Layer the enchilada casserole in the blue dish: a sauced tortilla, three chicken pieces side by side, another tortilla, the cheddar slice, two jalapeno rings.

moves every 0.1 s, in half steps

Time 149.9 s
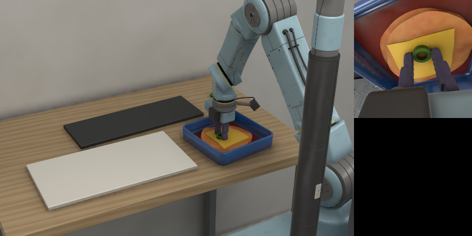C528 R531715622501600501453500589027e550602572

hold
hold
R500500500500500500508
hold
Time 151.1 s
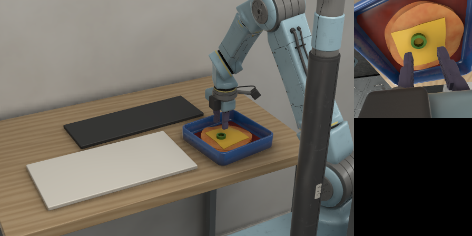C528 R531707623501600501454499589035e554599568

R495474561501522503500e488512519
R494488588501530506500
R493496606502536508500
R493500613502540508500
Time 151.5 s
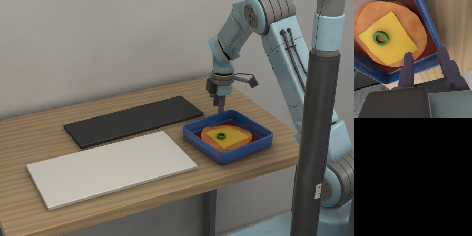C528 R529703643497600502477497597035e551604576

R493502613502540508500
R493500613502540508500
R493500613502540508500
R493500613502540508500e484568570
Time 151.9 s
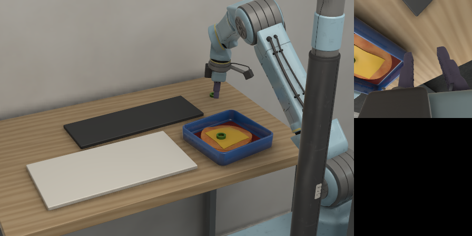C528 R527703668492600505508496600035e547616591

R493502613499540509500e488578573
R493502606499538509500
R494502600499534509500
R493506590499530509500
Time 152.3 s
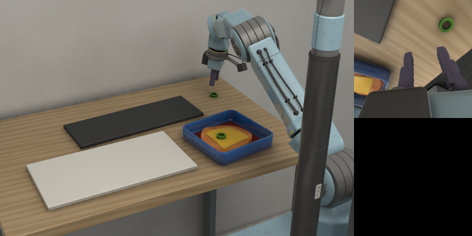C528 R526703688488599506532498595035e546633607

R494516581500528507500
R495526568501524506500
R497532538500514504500
R499532516
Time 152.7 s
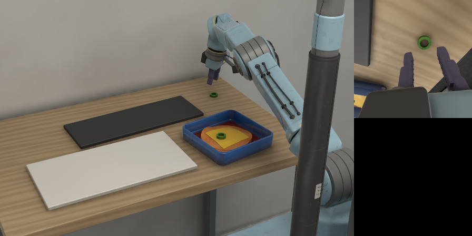C528 R525709702485599508547500588035e550651618

R498516503
hold
hold
hold
R504520500500500500503
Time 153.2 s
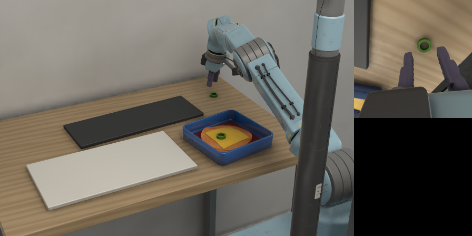C528 R525711702485598508547500588035e550653619

R509540501
R508550503
R504546500
R502528501
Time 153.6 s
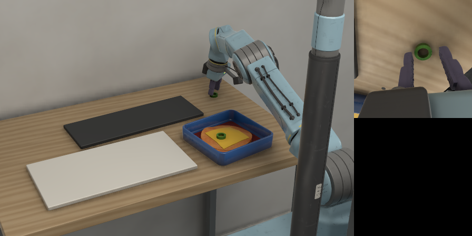C528 R526720703485598508547501588038e550655620

R500508500
hold
R500500500
R500500500500500500489
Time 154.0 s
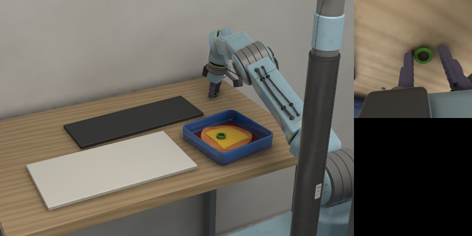C528 R526721703485598508547500588038e550655620

hold
hold
hold
R500496500
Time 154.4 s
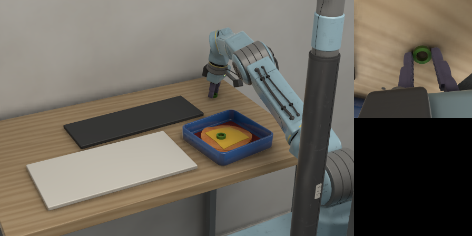C528 R526721703485598508547501588027e550655620

R500480500
R502462501
R502452501
R500456500
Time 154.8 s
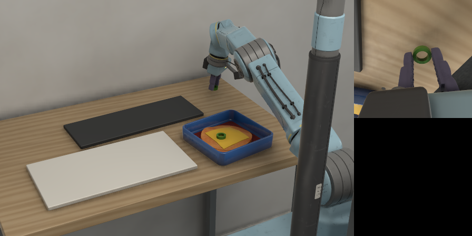C528 R526713703484598508548500588027e550653619

R498472499
R500490500
hold
hold
hold
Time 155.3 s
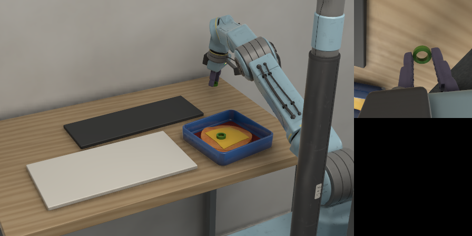C528 R526710703485598508548500588027e551652619

R499486497
R501470491
R505466470500498500500
R508474446500496500500e481418451
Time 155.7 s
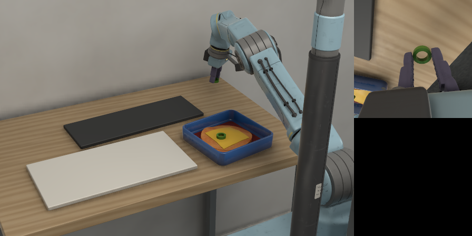C528 R527706700485598508547501588027e550646616

R508480430500494500500
R512488420500494500500
R514496414500494500500
R514500402501492498500
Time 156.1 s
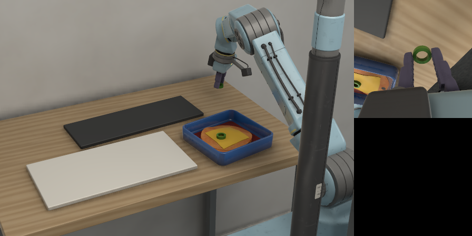C528 R530703681484598508543500590027e548627602

R515502394498492499500
R518500384498490499500e510428424
R517500386500490500500e512434425
R518500384500492500500
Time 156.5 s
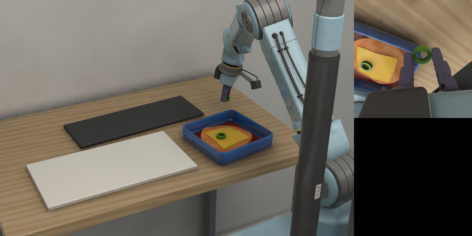C528 R534703656483598507536500593027e550611586

R520500385498492499500
R518504388498492499500
R513506395498492499500
R512508420498494499500
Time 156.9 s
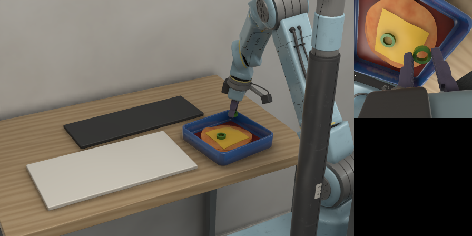C528 R537704633483598506531500595027e557600571

R507512455498496499500
R503512480
hold
hold
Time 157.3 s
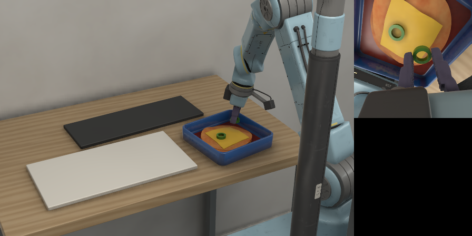C528 R538705629483598505530500595027e558598569

hold
hold
R495520497
R490538494501500498500
R492546495499500497500
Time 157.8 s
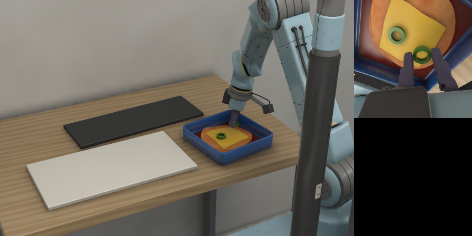C528 R537708628484599505530500595027e556599571

R495540497
R498526499
hold
hold
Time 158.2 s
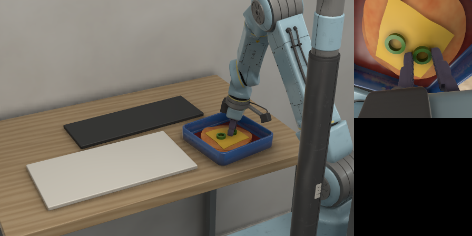C528 R536715628485599505530500595027e554602574

hold
hold
R500500500500500500513
hold
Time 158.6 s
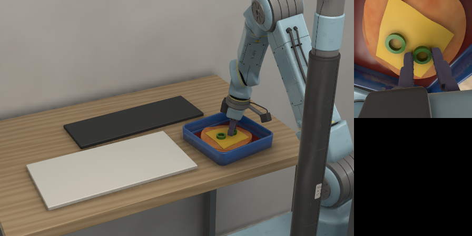C528 R536715628485599505530500595031e555602574

hold
hold
R500496500
R500486500e497496489
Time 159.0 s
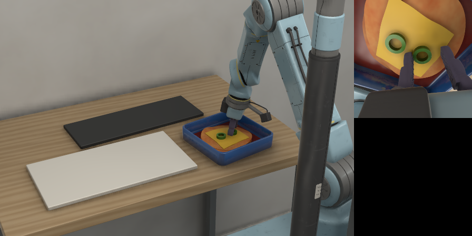C528 R536715628485599505530500595040e555601574

R500468500e502490478
R500442500e513478464
R500418500e523472451
R500402500e531470446
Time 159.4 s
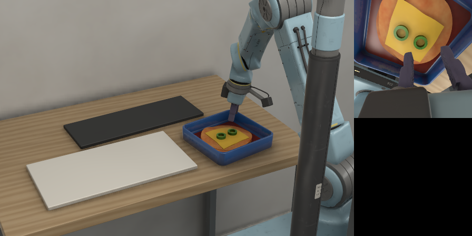C528 R536700628485599505530500595040e557597566

R504398500e535472448
R519406496499500494500
R537424490496498491500
R556452486493498484500
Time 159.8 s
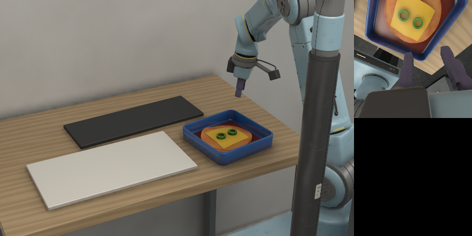C528 R542681626490599503529500596040e565592556

R569474484493500481500
R553492486495500485500
R536498492496500491500
R517502496497500493500
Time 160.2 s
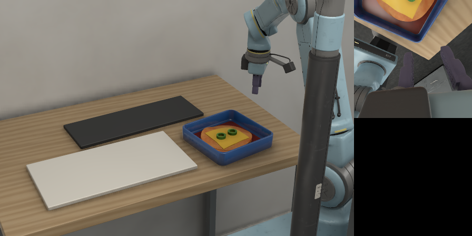C528 R553679624499600500530500596040e569590553

hold
hold
R500500500
hold
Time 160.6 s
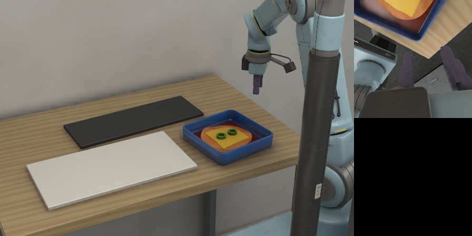C528 R553679624500600500530500596040e569590553

hold
hold
hold
hold
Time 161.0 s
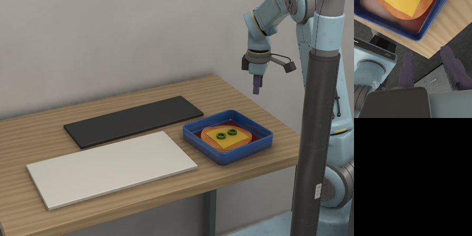C528 R553679624500600500529500596040e569590553

done
